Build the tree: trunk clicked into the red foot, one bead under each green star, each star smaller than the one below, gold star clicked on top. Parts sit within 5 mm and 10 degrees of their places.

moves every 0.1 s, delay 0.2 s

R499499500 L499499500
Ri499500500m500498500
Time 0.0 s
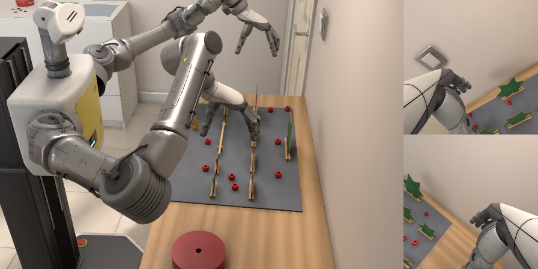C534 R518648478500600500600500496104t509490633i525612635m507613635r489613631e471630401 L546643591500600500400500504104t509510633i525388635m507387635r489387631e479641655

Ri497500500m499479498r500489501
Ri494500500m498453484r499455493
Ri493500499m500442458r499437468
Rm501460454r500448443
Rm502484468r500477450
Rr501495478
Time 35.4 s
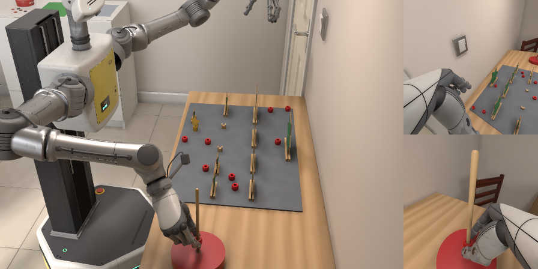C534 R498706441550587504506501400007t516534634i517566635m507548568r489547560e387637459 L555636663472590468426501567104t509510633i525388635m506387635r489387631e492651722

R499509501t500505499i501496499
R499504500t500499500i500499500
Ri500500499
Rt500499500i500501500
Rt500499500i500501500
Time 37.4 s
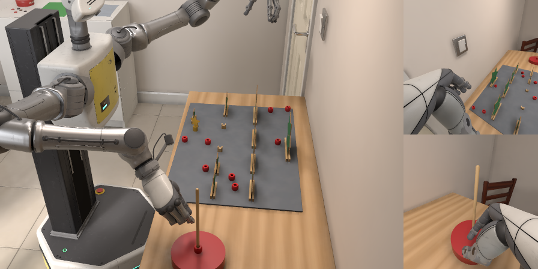C534 R493699456552585511524498403006t516535634i517567635m507547580r489544571e378635461 L554636664472590468426501567104t509510633i525388635m506387635r489387631e492651722

R534488551497481498500t500503499i500498499r500500499
R537488551497482499500t500498500i500502501m500500501r500500501e541500497
R539488549497482500500t500498500e546498500
R540487548496483500500
R540488547495484500500
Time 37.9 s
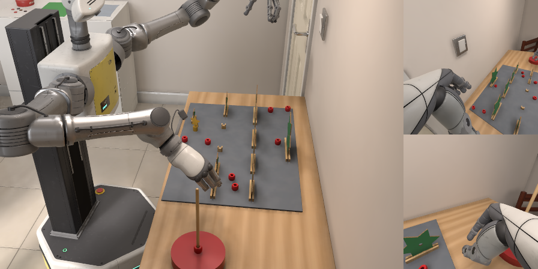C534 R512692487546585525558492419004t516536634i517566635m507547580r489543571e393636459 L555636664472591468426500567104t509510633i525388635m506387635r489387631e492651722

R541489546495484500500
R542488546496484501500
R543488545495484501500
R545488544495484502500e555497521
R546488543495484502500
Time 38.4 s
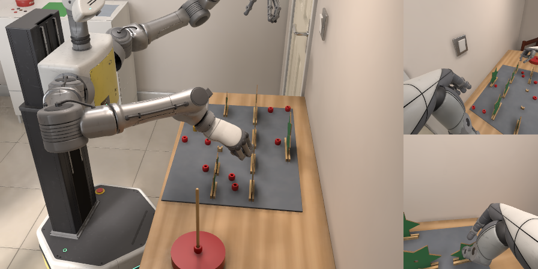C534 R534687513536588530580488441006t516535634i517567635m507547580r489544572e420635463 L555636664472591468426500567104t509510633i525388635m506387635r489387631e492651722

R546489542494485503500
R546490541494485503500
R546490540495485504500
R542492535495486504500
R536494530496488503500
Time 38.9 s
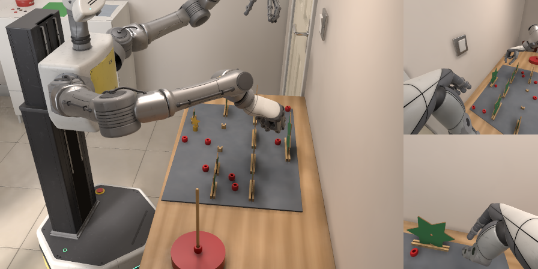C534 R558682536520594529594489469006t516534634i517567635m507547580r489544572e449635478 L555636664472590468426501567104t509510633i525388635m506387635r489387631e492651722

R527498522497491502500
R517502513498495501500
R509503505
hold
R499500499
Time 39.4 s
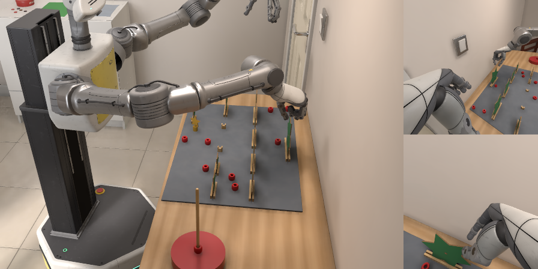C534 R573681550509596525599494487006t516534634i517567635m507547580r489544572e467639495 L555636664472590468426501567104t509510633i525388635m506387635r489387631e492651722

hold
hold
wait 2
R499499498
hold
hold
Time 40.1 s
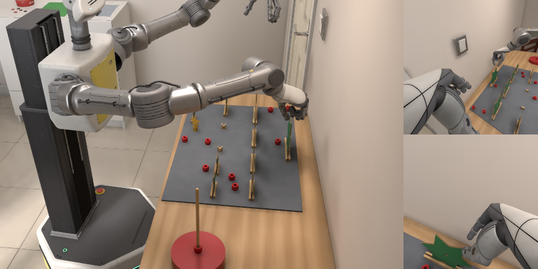C534 R574681550510596525599493486006t516534634i517567635m507547580r489544572e468639495 L555636664472590468426501567104t509510633i525388635m506387635r489387631e492651722

hold
R498506501
R498513502
R499516501
R499516501t500502500i500498500
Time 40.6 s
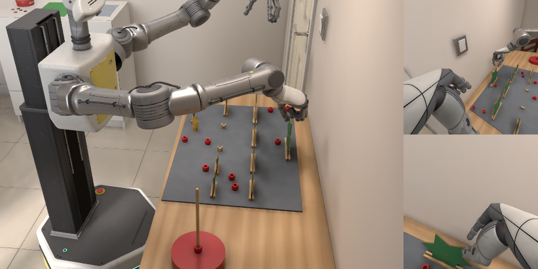C534 R573683550510596525599493486006t516534634i517567635m507547580r489544572e468640495 L555636664472590468426501567104t509510633i525388635m506387635r489387631e492651722

R499511501t501505500i500495500
R499505501i500495500
R499502500t501504500i501495500
R499501500t501504500i501495500
Ri501495500
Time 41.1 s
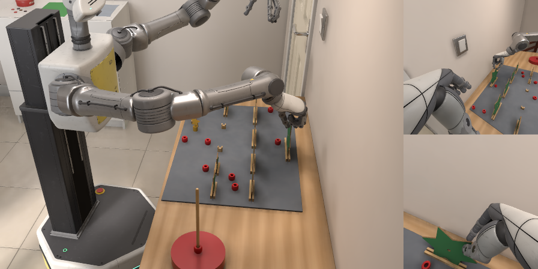C534 R574689550510596525599493486000t517539634i517563636m507547580r489544572e469642495 L555636664472590468426501567104t509510633i525388635m506387635r489387631e492651722

Rt500504500i500495500
R498499499t500501500i500497500
Rt501510497i502489496m500500499r500500499
Rt502520492i504479490m500500496r500500497
Rt503528487i505473486
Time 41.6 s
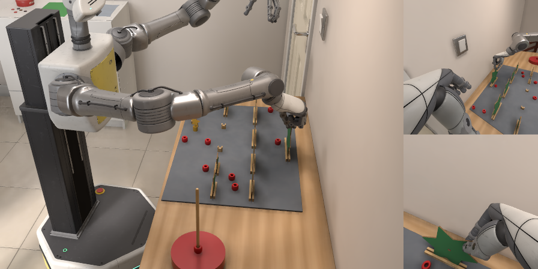C534 R574689550510596525599493486000t517542635i518558636m507547580r489544571e469643495 L555636664472590468426501567104t509510633i525388635m506387635r489387631e492651722

R499498500t503527487i505474486m500500497r500500497
R499492500t503527487i505473486m500500497r500500497
R498485499501500500500t503526488m500500497r500500497
R494480494505504501500t502526488m500500497r500500497
R489479488509510503500t503526488m500500497r500501497
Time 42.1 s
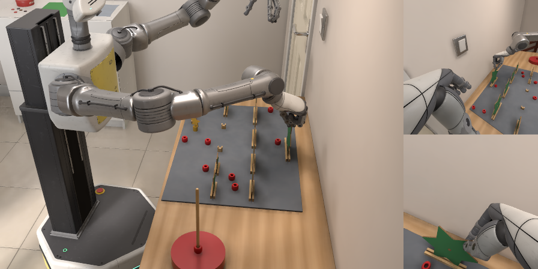C534 R574688551510596525599493486000t517544634i518556635m507547575r489544567e469642495 L555636664472590468426501567104t509510633i525388635m506387635r489387631e492651722

R480477477515516504500t503526488m500500497r500501497
R472475468519519505500t503526488m500500497r500501497
R466475460520520506500t503526488m500501497e465493469
R463475457521519506500t503526488r500501498e461494468
R462476456521518506500t503526488m500501498
